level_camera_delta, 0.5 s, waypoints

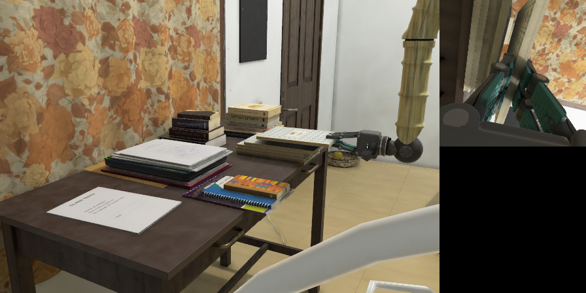R 375 348 1337, -87 -2 50, 2 -100 -1, 10. Base. Camera 426, 0 27 96, 100 1 0

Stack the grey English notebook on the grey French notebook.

R462515527501501501490 B500500500
